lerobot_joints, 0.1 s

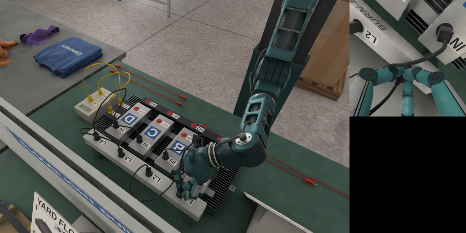R joints -10 39 51 -55 -79 -78, 659 -23 151, 33 -17 -93, -13 97 -23, 4, tips 0 -14 151, -1 0 148, -14 8 151. Torso joints 811. Base. Camera 911 99 769, -56 -37 -74, -57 82 3
{"j1.pos": -9.8, "j2.pos": 39.0, "j3.pos": 51.3, "j4.pos": -54.6, "j5.pos": -78.8, "j6.pos": -77.6, "grip.pos": 3, "thumb_x.pos": 0.0, "thumb_y.pos": -14.4, "thumb_z.pos": 151.2, "index_x.pos": -0.5, "index_y.pos": -0.3, "index_z.pos": 147.5, "middle_x.pos": -13.9, "middle_y.pos": 8.0, "middle_z.pos": 151.2, "t1.pos": 811.0, "forward.pos": 0.0, "left.pos": 0.0, "turn_left.pos": 0.0}

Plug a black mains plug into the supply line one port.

{"j1.pos": -9.8, "j2.pos": 39.3, "j3.pos": 49.8, "j4.pos": -54.9, "j5.pos": -78.1, "j6.pos": -76.7, "grip.pos": 7, "thumb_x.pos": 0.0, "thumb_y.pos": 5.2, "thumb_z.pos": 140.2, "index_x.pos": -18.2, "index_y.pos": -11.1, "index_z.pos": 131.8, "middle_x.pos": 12.0, "middle_y.pos": -6.9, "middle_z.pos": 133.3, "t1.pos": 810.7, "forward.pos": 0.0, "left.pos": 0.0, "turn_left.pos": 0.0}
